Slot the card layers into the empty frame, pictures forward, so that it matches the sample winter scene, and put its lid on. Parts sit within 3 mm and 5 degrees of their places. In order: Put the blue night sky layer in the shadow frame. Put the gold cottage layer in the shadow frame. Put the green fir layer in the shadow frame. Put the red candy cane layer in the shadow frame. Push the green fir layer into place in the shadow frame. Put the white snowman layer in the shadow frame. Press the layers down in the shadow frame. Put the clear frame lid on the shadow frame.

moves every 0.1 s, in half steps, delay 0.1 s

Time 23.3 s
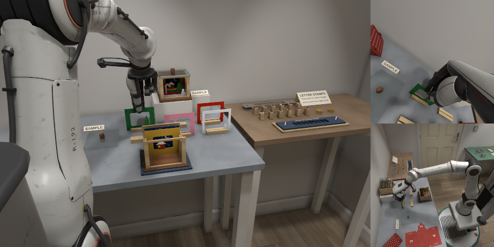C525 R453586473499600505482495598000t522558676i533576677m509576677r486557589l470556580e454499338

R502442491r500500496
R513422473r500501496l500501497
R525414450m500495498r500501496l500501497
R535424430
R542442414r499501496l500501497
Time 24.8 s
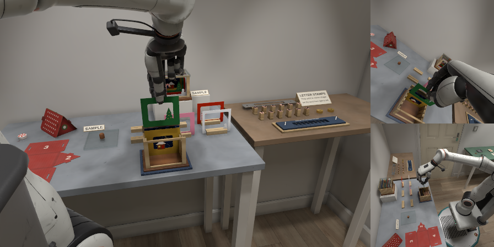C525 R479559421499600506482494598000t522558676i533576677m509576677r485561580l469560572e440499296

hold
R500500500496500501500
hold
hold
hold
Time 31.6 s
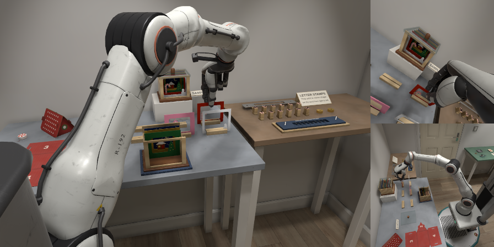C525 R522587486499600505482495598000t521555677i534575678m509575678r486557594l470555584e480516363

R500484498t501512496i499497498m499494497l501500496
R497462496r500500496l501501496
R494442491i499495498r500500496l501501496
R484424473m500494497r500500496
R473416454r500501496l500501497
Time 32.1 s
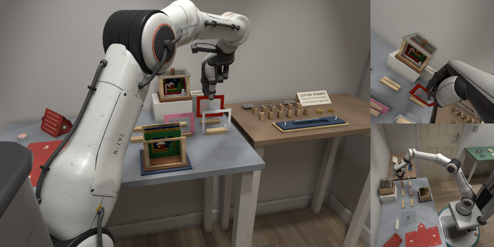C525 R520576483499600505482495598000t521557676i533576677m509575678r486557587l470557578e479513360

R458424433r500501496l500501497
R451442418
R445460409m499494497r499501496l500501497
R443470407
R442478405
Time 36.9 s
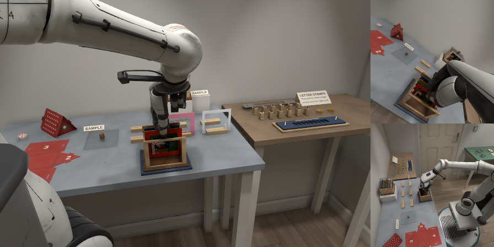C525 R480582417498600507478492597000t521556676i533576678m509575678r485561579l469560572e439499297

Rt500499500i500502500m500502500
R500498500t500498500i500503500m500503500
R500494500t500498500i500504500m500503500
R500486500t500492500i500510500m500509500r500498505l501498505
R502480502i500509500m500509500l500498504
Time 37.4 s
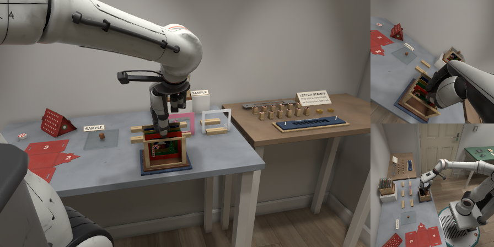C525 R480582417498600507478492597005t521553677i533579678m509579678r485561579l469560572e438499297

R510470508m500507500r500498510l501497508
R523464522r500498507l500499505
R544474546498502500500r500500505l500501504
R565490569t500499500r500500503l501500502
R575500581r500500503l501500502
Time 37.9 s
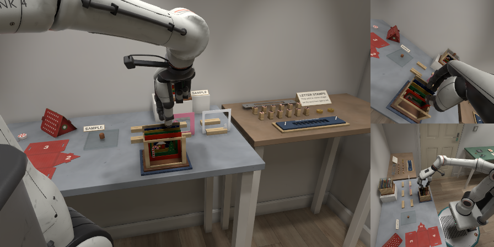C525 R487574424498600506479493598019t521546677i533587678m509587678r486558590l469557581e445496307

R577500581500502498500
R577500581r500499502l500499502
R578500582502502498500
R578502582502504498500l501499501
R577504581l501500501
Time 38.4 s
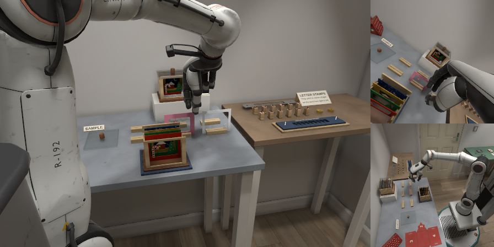C525 R508575446498600504480495598020t521546676i533587678m509587678r486557594l469556584e463498332

R574512577l501500501
R569520572
R549526550504502497500
R525524526
R508512509
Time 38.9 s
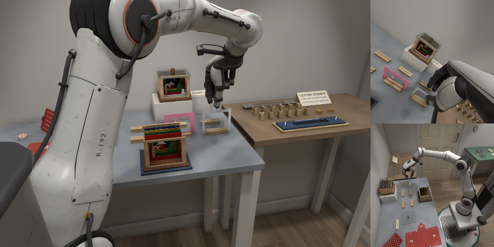C525 R525580464498600504481496598020t521546676i533587678m509587678r486557594l470556585e476506348

R502504502
hold
hold
R498496498500500500500
hold
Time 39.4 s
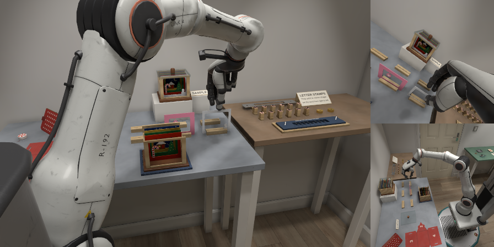C525 R526581465499600505482495598020t521546676i533587678m509587678r486557594l470556585e476506348

hold
hold
R500498498
hold
R499498496
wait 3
R498510498t500505500i500496500m500495500
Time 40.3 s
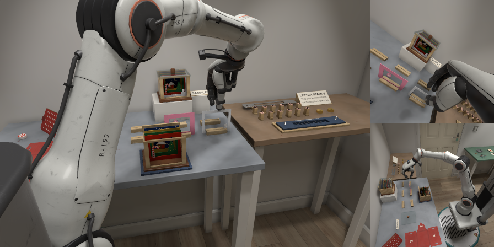C525 R526581465499600505482495598020t521546676i533587678m509587678r486557594l470556585e476506348

R498524498500502498500
R498526498i500495500m500495500
R500520498t500504500i500495500m500494500
R500512498t500504500i500495500
R500504498t500504500i500495500m500494500
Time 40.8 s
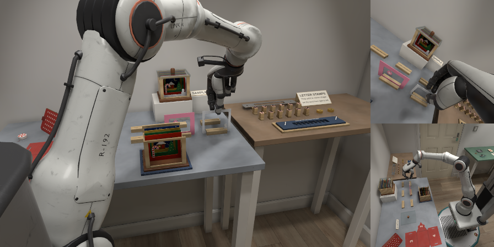C525 R526587465499600505482495598007t521552677i534581678m509579678r486557594l470556585e476506349

Rt500504500i500495500m500495500
Rt500504500i500495500
Rt500501500i500499500m500498499
Rt501506498i499498499m500497498r500501498l500500498
R500494498t501511496i499497498m499495497r500500496l501500496
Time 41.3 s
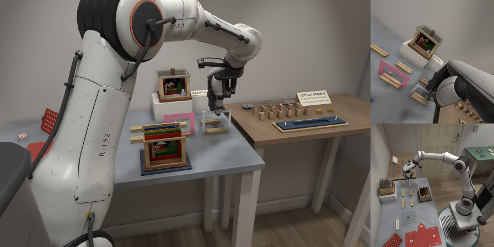C525 R526587465500600505482495598000t521555677i534575678m509575679r486557594l470556585e476506349

R500484498t501512496i499496498m499494497r500500496
R497462496t501512496i499495498m499492497r500500496l501501496
R495442493r500500496l501501496
R481426477r500501496
R466418460i499494498r500501496l500501497
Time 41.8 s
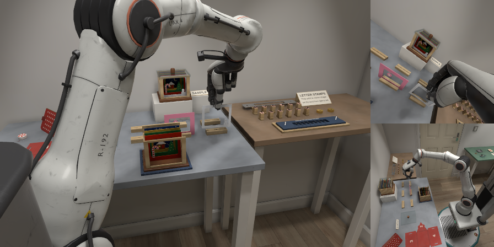C525 R525578464500600505482495598000t521557676i533575678m509574678r486557587l470557578e474504346

R448424441r500501496l500501497
R437442429
R433460421r500501496l500501497
R431470418
R429480418
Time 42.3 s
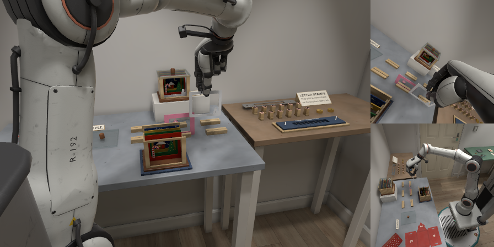C525 R510562446500600506483494598000t521556676i534575678m509574678r486558582l469558574e458497325

R429486418r499502499l500501499
R426490417496498503500
R426492417
R428496416i499495498r500502499
R433500421
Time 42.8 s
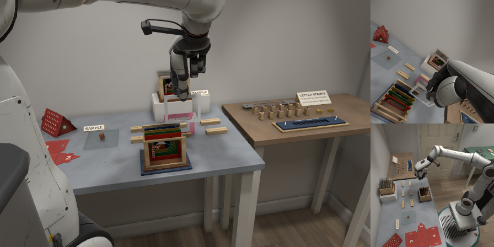C525 R491559424500600506482494598000t521556676i534575678m509574678r486560580l469560572e441497302

R450502443
R468500463
R484500483
hold
hold
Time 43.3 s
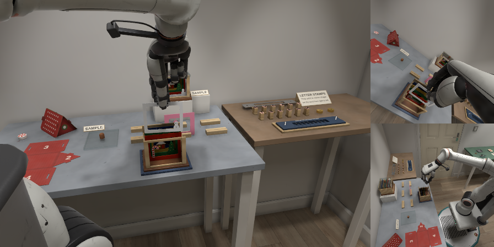C525 R481559412500600505482495598000t521556676i534575678m509574678r486561579l469560572e435500292

hold
hold
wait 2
R500502502
hold
hold
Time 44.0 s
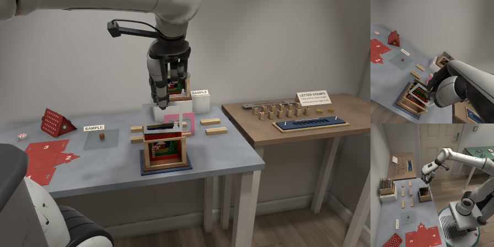C525 R481559413499600505482495598000t521556676i534575678m509574678r486561579l469560572e436500293

hold
R498508502502496498500
R497516505504490497500
R498524502504492497500
R502528498504498499500
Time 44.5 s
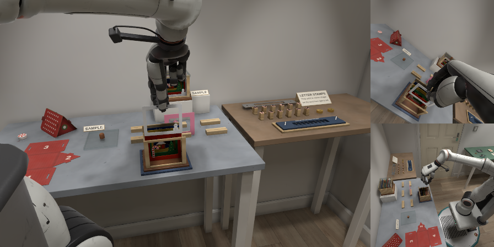C525 R481563414501600506477494597000t521556676i534575678m509574678r486561579l469560572e436500293

R500526498
R500522498
R500522500
R500524500
R500530498
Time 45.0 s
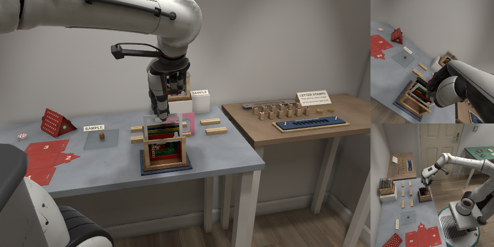C525 R481569413501600507478493597000t521556676i534575678m509574678r486561579l469560572e435500293

R500534498
R502538498502500502500
R502540498
R500534498502500500500
R500524500
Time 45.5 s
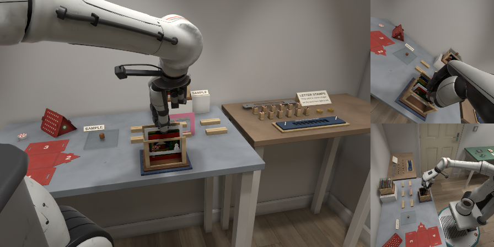C525 R481580413500600508477492597000t521556676i534575678m509574678r486561579l469560572e435500294

R500512500
R500506500
hold
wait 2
R500500500t500506498i499498499m500496498
R500502500t500499500i500499500m500499500
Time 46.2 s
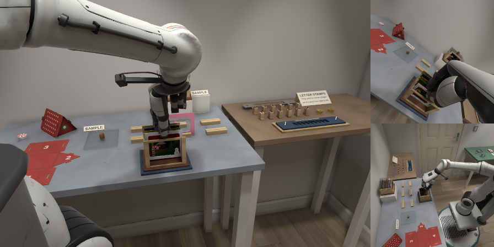C525 R481581413500600509477492597000t521556676i534575678m509574678r486561579l469560572e436500294

Ri500501500m500501500
Rt500499500i500502500m500502500
R500498498t500498500i500503500m500503500
R500496498t500497500i500503500m500503500
R500488500t500490500i500508500m500511499r500497504l501498504
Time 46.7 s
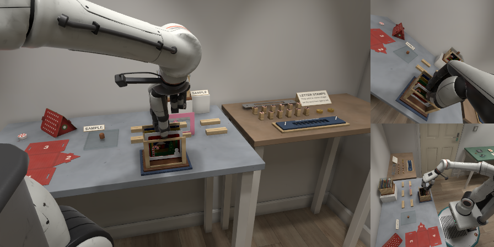C525 R481581413500600509477492597002t521554676i534578678m509577679r486561579l469560572e435500294

R500480502t500482500i500513500m500515499r500496505l500498504
R491470508i500512500m500513499r500498509l501497508
R476466515500498500500t500494500i500508500m500507500r500499506l500499505
R452472534498490500500t500501500l500500504
R429488551498484500500r500500503l501500502
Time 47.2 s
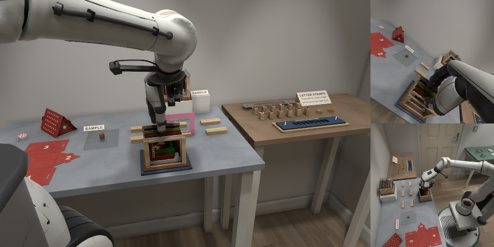C525 R475574417500600508475492596032t521539676i534593678m509593678r486557589l469557580e437500293

R414496560498478498500r500500503l501500502
R412498560498476500500r500500503l501500502
R412500562498472500500r500500503l500500502
R412502562500470500500l500499502
R410502563500468502500
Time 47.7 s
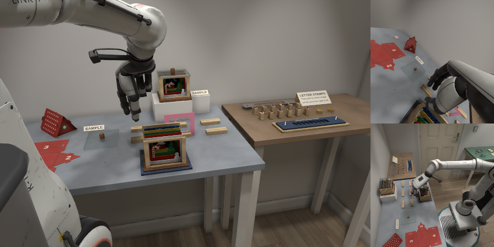C525 R452574433501600504452497588031t521540676i534593678m509593678r486557593l469556584e448497304

R412502560498468502500l501499501
R414512560498468502500
R414524560498468502500
R421544554498470502500
R432560548498472502500
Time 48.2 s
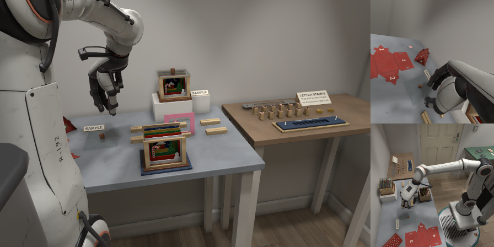C525 R428579449501600500428500570031t521540676i534593678m509593678r486557594l470555585e451497328

R452578534500476502500
R468586523500480502500
R485568509500486502500
R496546503502492502500
R502520500
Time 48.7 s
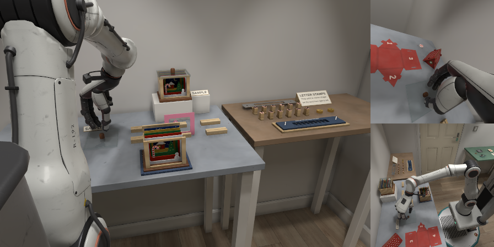C525 R420598454501600499418501557031t521540676i534593678m509593678r486557594l470555585e451500343

hold
R502500498500500502500
hold
hold
hold
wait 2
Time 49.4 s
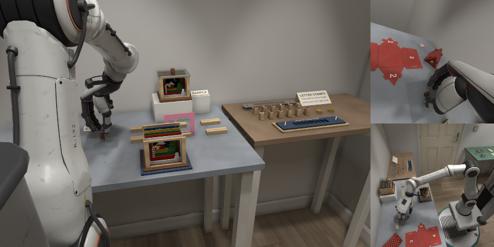C525 R420599454500600499418500557031t521540676i534593678m509593678r486557594l470555585e451500343

hold
R502496498
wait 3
R502512498t500504500i500496500m500496500
R502524498
R502528500t500504500i500496500m500495500
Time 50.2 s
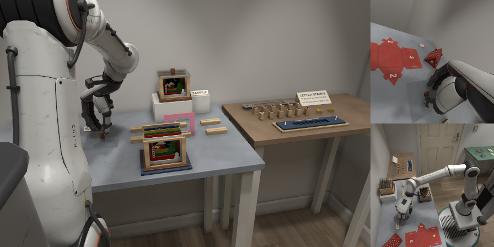C525 R420600454500600499418500557027t521542676i534591678m509591678r486557594l470555585e451500344

R500520500t500503500i500496500m500495500
R500512498502500500500t500503500i500496500m500495500
R500504498t500503500i500496500m500495500
R502500498t500503500i500496500m500495500
Rt500504500i500496500m500495500
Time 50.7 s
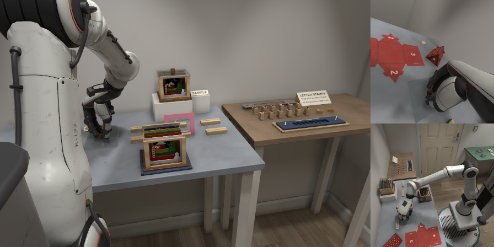C525 R420604454500600500418500557016t522547676i534585678m509583678r486557594l470555585e451501345

Ri500496500m500500499
Rt500504500i500496500m500501499
Rt500504500i500501500m500501500
Rt500502499i499499499m500499500
R500494498t500507498i499496499m500496499r500500498l500501498
R500486498t501512496i498492498m500494497r500500496l501500496
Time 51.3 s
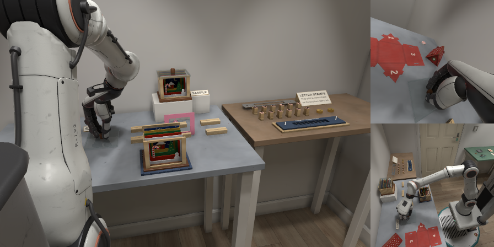C525 R421604454500600500418500557011t522550676i534582678m509583678r486557594l470555585e451501344

R502466498t501514495i499492497m499494497r500500496l501501496
R505446497500502500500t501514496i499492498m499493498r500500496l501501496
R518428490500506500500i499492498r500500496l501501496
R533420479500514500500m500494498r500500496
R542430473500524500500i498493497r500501496l500501497
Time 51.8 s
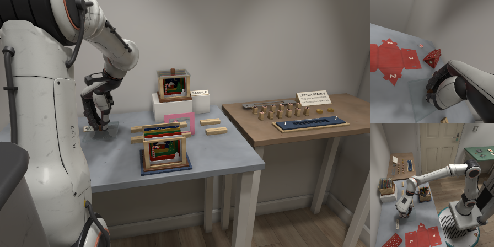C525 R423592453500600500420500560007t521552676i534580678m508581678r486557587l471557578e451498336

R546450473498532500500r499501496l500500497
R544466473498534500500r499501496l500501497
R544474475500534500500
R542480473500534498500r500501497l500501498
R540484476500534498500
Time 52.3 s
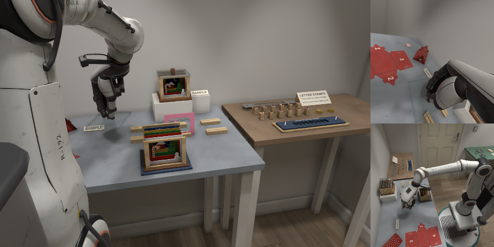C525 R435581446499600500441499581007t521552676i534580678m509581678r486558582l470558574e451496320

R540486476500536498500r500502498l500501498
R540486476498536498500
R536488477498534498500
R538490478500534498500t502513496r499502499
R538492478500534498500
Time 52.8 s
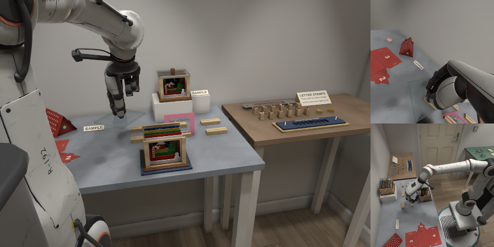C525 R445577440499600500471500596007t521552676i534580678m509581678r486560580l469559572e450496307

R537494478500534498500
R536494477500534498500
R538494476500534498500
R538496476498534498500
R540496478498536498500
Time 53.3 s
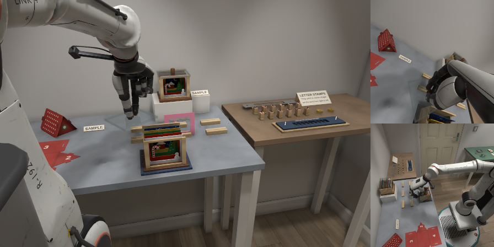C525 R456575434498600500504500600007t521552676i534580678m509581678r485561579l469559572e449498298

R540498478497536496500
R542498475499534496500
R544498473500534498500
R549498470498534498500
R553500469498534498500
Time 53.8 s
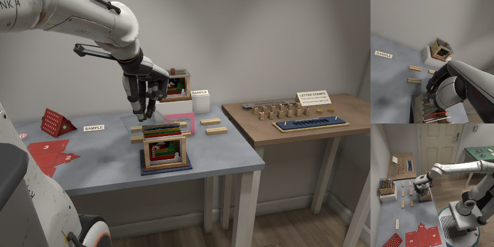C525 R467575427498600501537500593007t521552676i534580678m509581678r485561579l469559572e448499292

R555500469498534498500
R548500472498526498500
R533502481497516496500
R518500488497508496500
R507500496
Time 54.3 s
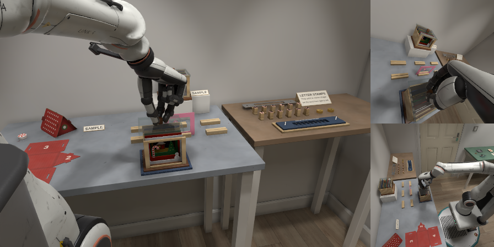C525 R479575420499600500557501582007t521552676i534580678m509581678r485561579l469559572e446500289

R502500500
hold
hold
hold
hold
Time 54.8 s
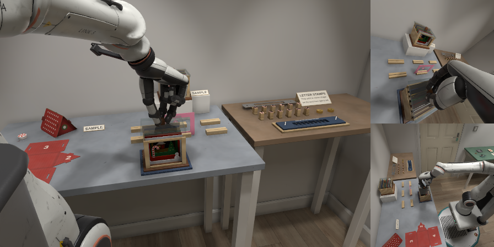C525 R479575420499600499557501582007t521552676i534580678m509581678r485561579l469559572e446500290

hold
R498500500
hold
R500500500
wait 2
R500502498504498499500
R501506496506496499500
R501508496505496497500
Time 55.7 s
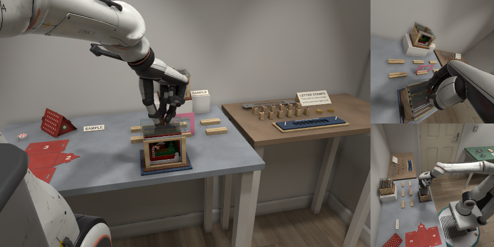C525 R479576420500600501557499582007t521552676i534580678m509581678r485561579l469559572e445500288

R502510498
R500508500
R500510500
R500510500
R500510500
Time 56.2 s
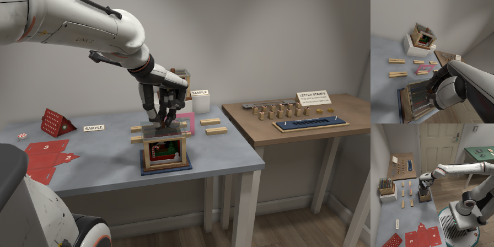C525 R479579420501600503555497583007t521552676i534580678m509581678r485561579l469559572e445501287

R500506498
hold
R500500500
hold
hold
hold
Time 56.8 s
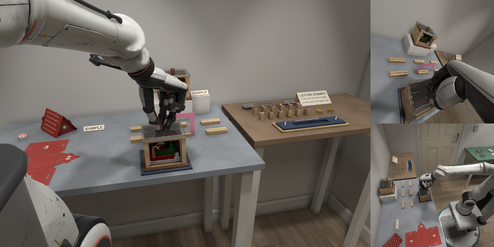C525 R479580420501600503556497583007t521552676i534580678m509581678r485561579l469559572e445501287

R500502500t500507498i499497499m500497499
Rt501500500i500499500m500499500
R502502500t500499500i500501500m500501500
Rt500498500i500501500m500502500
Rt500498500i500502500m500502500
R500500500t500497500i500503500m500503500
R500494500t500491500i500510500m500509500r500498505l501498505
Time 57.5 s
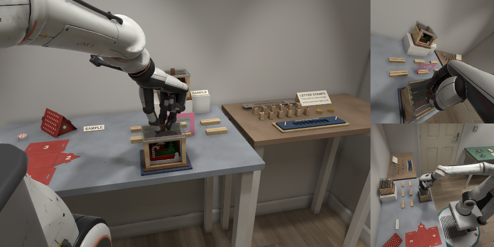C525 R479580420501600503556497583012t521549676i534582678m509583678r485561579l469559572e445501288

R500486500t500483500i500514500m500513500l500498504
R500468500t500482500i500517500m500516500r500497509l501497508
R500448500t500486500i500515500m500514500r500499506l501499504
R500424500t500493500m500509500r500500505
R500410500r500500503l501500502
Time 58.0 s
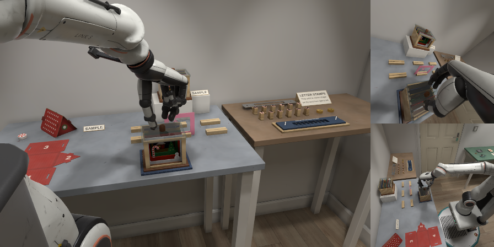C525 R479572420501600503556497583054t521528676i534604678m509603678r486558589l469556580e445501286

R500406500r500500503
R500414502r500500503l500500502
R500436502r500499502l500500503
R500460500r500499502
R500484500
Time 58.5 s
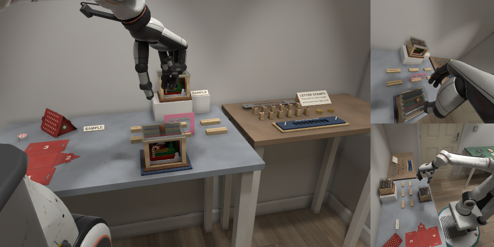C525 R479550420501600503556497583058t521527676i534606678m509606678r486558593l469556583e445501287

hold
R502500502
hold
hold
hold
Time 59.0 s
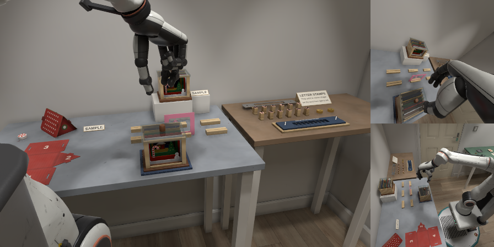C525 R479549420501600503555497583058t521527676i534606678m509606678r486557594l469556584e445501287

hold
hold
hold
hold
hold
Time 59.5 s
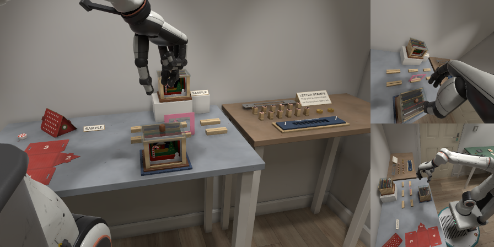C525 R479549420501600503555497583058t521527676i534606678m509606678r486557594l469556584e445501287

hold
hold
hold
hold
hold
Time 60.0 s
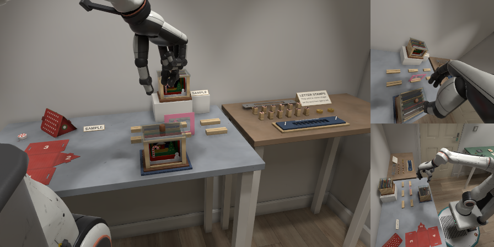C525 R479549420501600503555497583058t521527676i534606678m509606678r486557594l469556584e445501287

done
